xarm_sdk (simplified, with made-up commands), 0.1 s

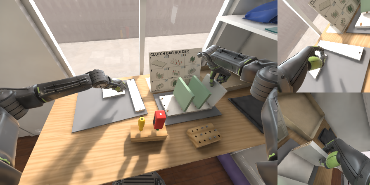R 580 -478 166, -27 -5 -96, 16 -99 0, 11, tips 15 30 125, 24 55 125, 6 57 126, -10 42 56, -22 42 51. L 536 124 127, 0 0 -100, -94 34 0, 0, tips 32 -78 94, 29 -110 121, 5 -40 64, -10 -37 59, -22 -37 55. Base. Head 0 47. Camera 102 1 606, 68 0 -73, 0 -100 0
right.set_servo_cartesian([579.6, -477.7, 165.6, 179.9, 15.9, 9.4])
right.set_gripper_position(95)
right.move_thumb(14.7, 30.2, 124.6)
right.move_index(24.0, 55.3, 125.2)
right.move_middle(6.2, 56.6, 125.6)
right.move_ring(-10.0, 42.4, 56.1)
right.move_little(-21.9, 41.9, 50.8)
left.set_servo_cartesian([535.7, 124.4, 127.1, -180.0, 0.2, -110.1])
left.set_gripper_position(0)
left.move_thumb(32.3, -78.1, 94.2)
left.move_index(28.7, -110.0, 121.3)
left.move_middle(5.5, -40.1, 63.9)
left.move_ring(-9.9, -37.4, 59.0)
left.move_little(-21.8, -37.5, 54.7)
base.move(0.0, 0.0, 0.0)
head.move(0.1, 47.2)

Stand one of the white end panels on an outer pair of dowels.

right.set_servo_cartesian([578.1, -476.0, 164.1, 180.2, 16.2, 9.7])
right.set_gripper_position(0)
right.move_thumb(18.6, 46.6, 119.8)
right.move_index(21.2, 44.3, 121.5)
right.move_middle(5.8, 51.2, 123.8)
right.move_ring(-10.1, 42.6, 56.0)
right.move_little(-21.4, 41.4, 50.9)
left.set_servo_cartesian([536.3, 123.8, 126.9, -180.0, 0.2, -110.1])
left.move_thumb(32.2, -78.2, 94.1)
left.move_index(28.6, -109.9, 121.4)
left.move_middle(5.5, -39.9, 63.7)
left.move_ring(-9.9, -37.5, 59.0)
left.move_little(-21.7, -37.5, 54.7)
base.move(-0.1, 0.0, 0.0)
head.move(-0.1, 47.1)
